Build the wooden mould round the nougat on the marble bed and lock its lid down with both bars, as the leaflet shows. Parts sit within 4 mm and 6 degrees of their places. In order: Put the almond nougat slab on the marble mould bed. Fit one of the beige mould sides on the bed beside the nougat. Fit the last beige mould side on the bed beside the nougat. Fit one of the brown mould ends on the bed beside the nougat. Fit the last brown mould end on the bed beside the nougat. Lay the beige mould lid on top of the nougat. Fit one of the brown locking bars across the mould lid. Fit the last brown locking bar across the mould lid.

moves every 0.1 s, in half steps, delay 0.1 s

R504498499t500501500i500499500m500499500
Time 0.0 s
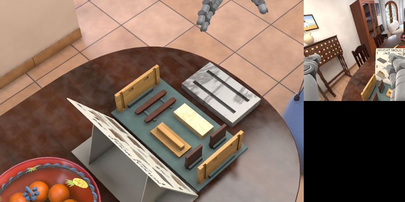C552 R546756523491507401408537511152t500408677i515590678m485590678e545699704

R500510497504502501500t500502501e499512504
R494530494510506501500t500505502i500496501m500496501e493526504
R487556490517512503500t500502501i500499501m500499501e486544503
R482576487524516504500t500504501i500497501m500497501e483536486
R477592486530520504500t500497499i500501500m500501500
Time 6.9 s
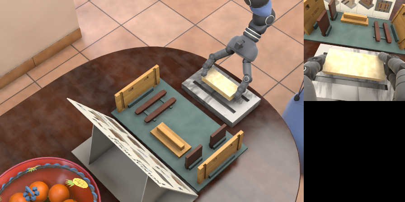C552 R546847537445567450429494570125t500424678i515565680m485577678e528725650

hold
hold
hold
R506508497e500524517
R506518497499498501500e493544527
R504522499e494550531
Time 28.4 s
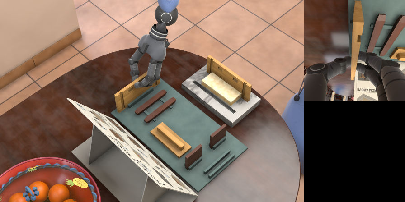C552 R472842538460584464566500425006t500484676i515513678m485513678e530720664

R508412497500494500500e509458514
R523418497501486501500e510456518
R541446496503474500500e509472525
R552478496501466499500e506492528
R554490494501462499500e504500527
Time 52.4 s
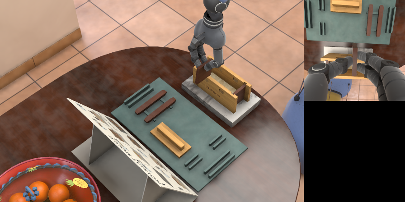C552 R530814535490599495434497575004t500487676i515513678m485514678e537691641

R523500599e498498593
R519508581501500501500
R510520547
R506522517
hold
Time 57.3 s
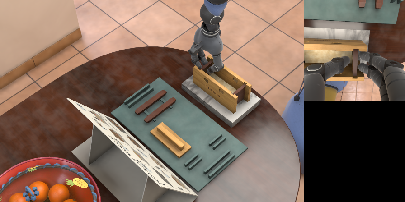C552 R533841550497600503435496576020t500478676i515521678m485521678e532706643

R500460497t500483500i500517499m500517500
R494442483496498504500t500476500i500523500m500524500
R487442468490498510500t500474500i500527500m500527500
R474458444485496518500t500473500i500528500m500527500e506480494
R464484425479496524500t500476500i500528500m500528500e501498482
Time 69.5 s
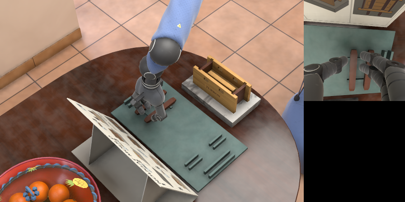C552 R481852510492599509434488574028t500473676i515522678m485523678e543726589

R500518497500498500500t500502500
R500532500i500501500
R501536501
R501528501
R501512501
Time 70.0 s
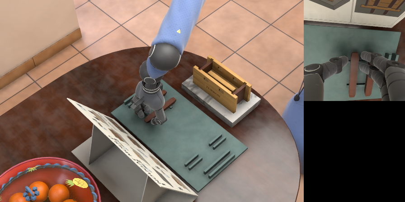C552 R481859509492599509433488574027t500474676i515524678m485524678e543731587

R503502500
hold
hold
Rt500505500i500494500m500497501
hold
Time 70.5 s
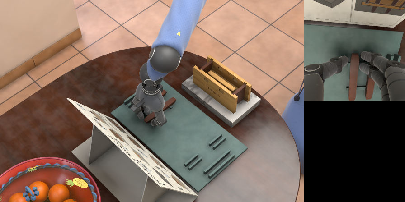C552 R480860509492599509433488574026t500475676i515524678m485523677e543732587

Ri500494500m500496501
Rt500505500i500494499m500495500
Ri500494500
Rt500499500i500499500m500495500
Rt500499500m500498500
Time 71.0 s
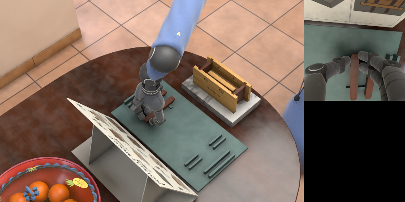C552 R480859510492599509434487574017t500479677i515517679m485521678e543732587

Rt500507498i500495498m500495499
Rt500516494i500489495m500490496
Rt500522490i500483493m500483494
Ri500482493m500483494
hold
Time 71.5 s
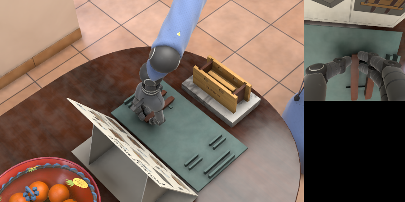C552 R480859510492599509433487574013t500483676i515517678m485521677e543732587

R506496497
R506480497t500519492
R511458497
R528436491
R552434484
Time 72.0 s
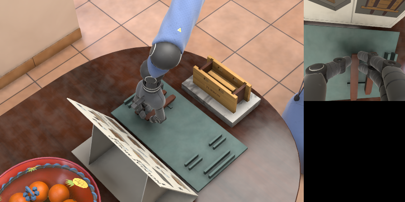C552 R484850508491599508433488574013t500482676i515516678m485520677e543726589

R575448473
R590468466
R596476463
R596476466501498499500
R592476473
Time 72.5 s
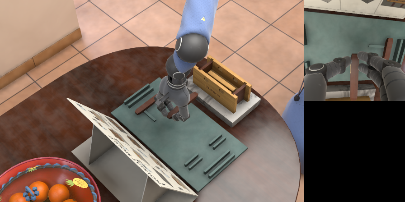C552 R505843500491599509433488573013t500482676i515516678m485520677e544716589

R582480483
R561490501
R537496511
R518498510
hold
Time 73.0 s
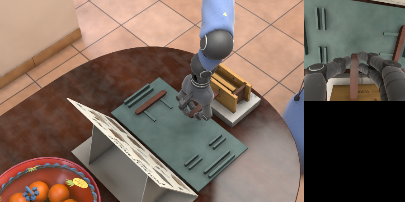C552 R519841500492599509433488573013t500482676i515516678m485520677e544713591

hold
R500496497501504499500
R500496497500508497500
R504498501500508497500
R510498507
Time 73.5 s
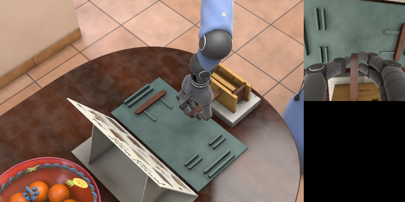C552 R519840500494599509436489576013t500482676i515516678m485520677e544714591

R516498510
R520496514
R528498523
R534498528
R538498532
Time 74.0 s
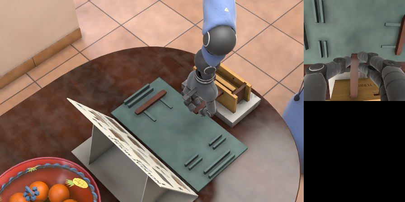C552 R525841505493599509436489576013t500482676i515516678m485520677e542713596

R541496535
R538496532
R534496528
R531498523
R527498521
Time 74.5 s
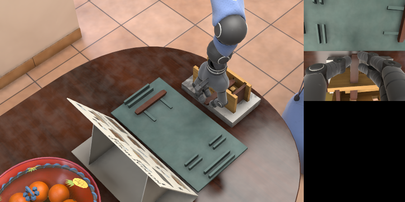C552 R535840514493599509436489576013t500482676i515516678m485520678e539711604

R524498521
R526498520
R517498511
hold
R503498500
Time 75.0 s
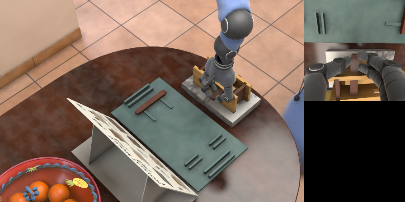C552 R538840517494599509436489576013t500482676i515516678m485520678e538711607

hold
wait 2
Rt500510496i500491497m500492498
Rt500501500i500499500m500499500
Rt500498500i500501500m500501500
Rt500498500i500503500m500503500
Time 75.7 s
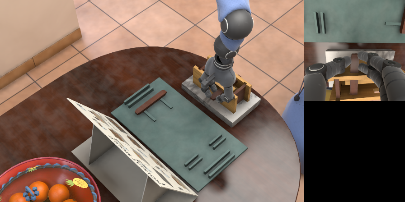C552 R538841517494599509436489576016t500480677i515517678m485521678e538711607

Rt500497499i500504499m500504499
Rt500495500i500507500m500505500
Ri500505500m500503500
Rm500500501
R496496493m500499500
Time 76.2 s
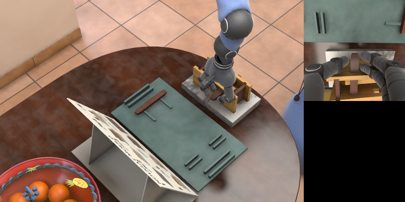C552 R538840517494599509436489576027t500475677i515524678m485525678e538711607

R483498480m500499500
R472500463
R469502446
R484502451
R513504473
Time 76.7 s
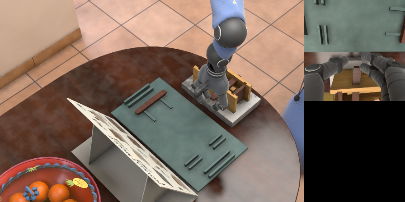C552 R532841507494599510436489576027t500475677i515524678m485524678e541713599

R528502497e504500490
R528498511
R520496511
hold
hold
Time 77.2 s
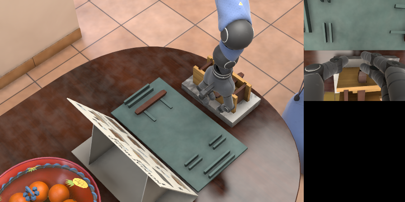C552 R537842508494599509436489576027t500475677i515524678m485524678e541712599

R503498500
hold
R494498494
R476498485
R450504487
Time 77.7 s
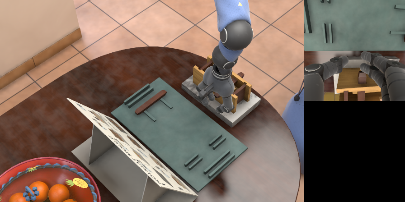C552 R533842507494599509436489576027t500475677i515524678m485524678e541712598

R425510502501498501500
R407514514
R398514520499498501500
R397514522
R395514523
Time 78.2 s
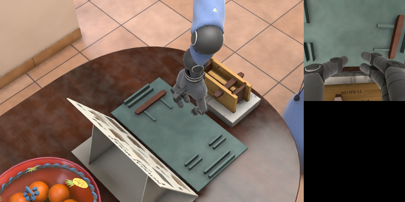C552 R509846511494599509435489575027t500475677i515524678m485524678e540716599

R397514522500498503500
R398514520
R401514520499498504500
R402514519
R418510517
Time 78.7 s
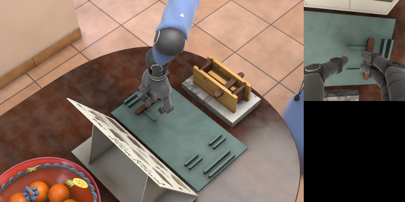C552 R481851517493599509434489574027t500475677i515524678m485524678e540724596

R442506510
R467504507
hold
R500496500
hold
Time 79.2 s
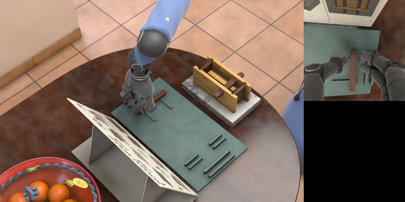C552 R472852518492599509434489574027t500475677i515524678m485524678e540727594

hold
R501516501
R501532501
R501538501
R501530501
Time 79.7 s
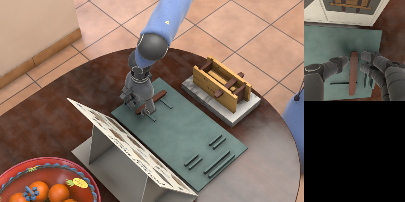C552 R472858519492599509434488574027t500475677i515524678m485524678e540731593

R501516501
hold
hold
Rt500503500i500496500m500496500
Rt500504500i500495500m500495500
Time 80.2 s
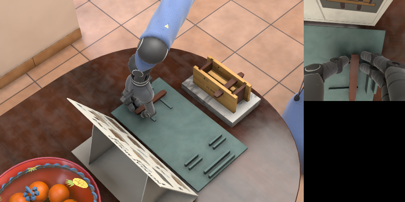C552 R472860519492599508434489574026t500475676i515523678m485524678e540732593

Ri500495500m500495500
R503500500t500504500i500495500m500495500
Rt500504500i500495500m500495500
Rt500499500i500495500m500499500
Rt500501500i500499500m500498500
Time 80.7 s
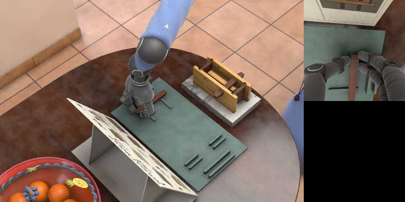C552 R472860519492599509434488574016t500479676i515517679m485519678e540732593

Rt500508497i500494497m500493497
Rt500516494i500489495m500487495
Rt500521491i500484493m500483493
Ri500485494
hold
R504496499
R506482500
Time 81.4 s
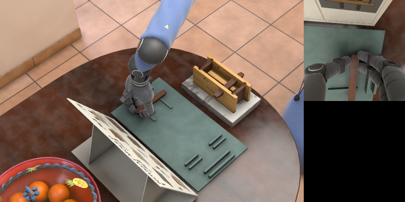C552 R472860519492599509434488574013t500482676i515516678m485518678e540732593

R507464499
R520444494
R538434490
R564444484
R582460477
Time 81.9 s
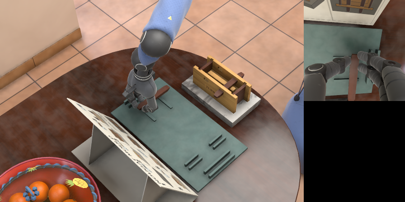C552 R477848517491599508434488574013t500482676i515516678m485518678e540721597

R589472476501498499500
R589476476
R586478481
R578480490
R558488504
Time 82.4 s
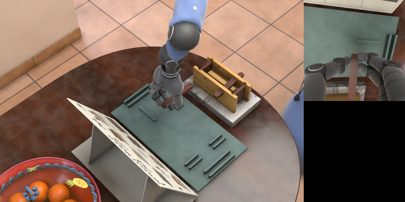C552 R502841511491599509433488574013t500482676i515516678m485518678e540714600

R538494513
R517498511
R506498503500500500500
hold
hold
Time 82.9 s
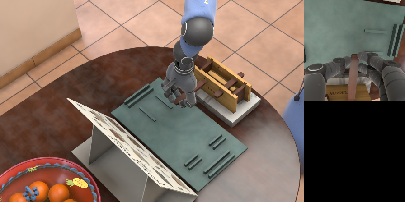C552 R506841513491599509433488574013t500482676i515516678m485518678e539713603

R507496501500498500500
R510496504497496500500
R514496508
R521498515
R527498521
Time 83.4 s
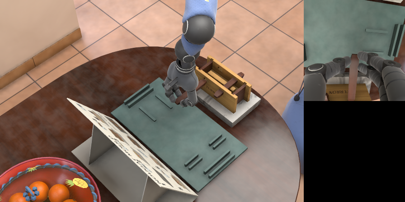C552 R509841515491599507432489573013t500482676i515516678m485518678e538712607

R534498528
R540496534
R543498537e493492530
R538498532
R535498530
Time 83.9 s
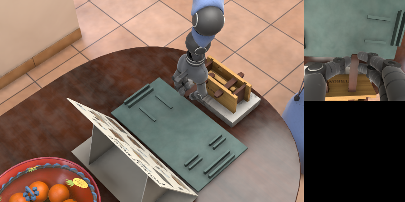C552 R518841523491599507432489573013t500482676i515516678m485518678e536709615

R530498524
R527498521
R526496520
R526496520
R518498513
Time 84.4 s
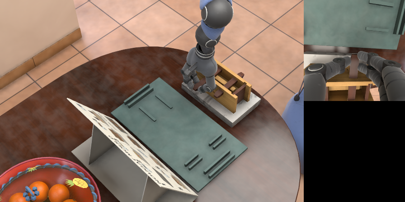C552 R525841529491599507432489573013t500482676i515516678m485518678e535708621

hold
hold
hold
R503496500t500515494i500488495m500488496
Rt500505498i500496499m500496499
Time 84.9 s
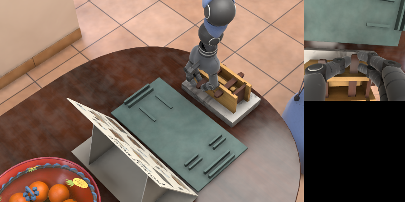C552 R526841530492599507432489573013t500482676i515516678m485518678e535708621

Rt500499500i500501500m500501500
Rt500498500i500502500m500502500
Rt500497500i500503500m500503500
Rt500496500i500504500m500504500
hold
Ri500504500
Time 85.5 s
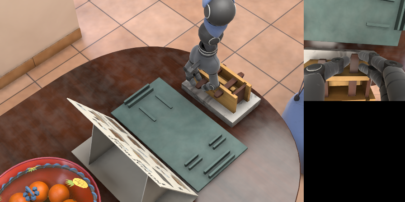C552 R526841531492599507432489573022t500477676i515520678m485522678e535708621

Rt500499500i500503500
Rt500499500i500503500
R500498497
R490498487m500501500
R477498475
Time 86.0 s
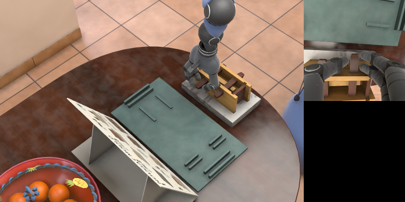C552 R525841530492599507432489573027t500475676i515524678m485524678e535708620

R470500456
R474500444
R500502458
R525502486500500503500
R531498506
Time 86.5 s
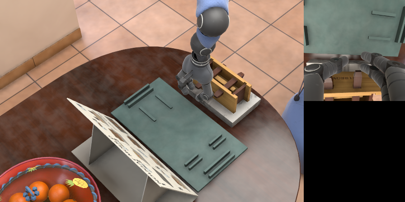C552 R521842520492599508432489573027t500475676i515524678m485524678e537710612

R526496514
R516498510
hold
hold
hold
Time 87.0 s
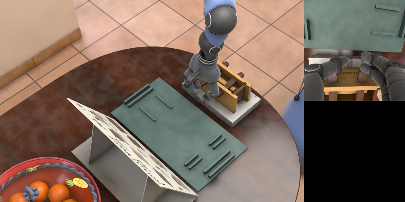C552 R525842522491599507432488573027t500475676i515524678m485524678e536710613

R493482490t500495500i500504500m500504500
R486468486497500503500t500487500i500513500m500513500
R493456493487500510500t500479500i500520500m500520500
R506450506477500517500i500517500m500517500
R514446517472498523500t500490500
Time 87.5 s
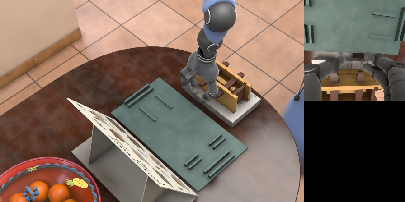C552 R523835520486599502433489573057t500459676i515539678m485539678e536705620

R518448518470498524500e492470588
R518448515470498521500
R518450513470498521500
R517450514470498521500
R517450517470500521500
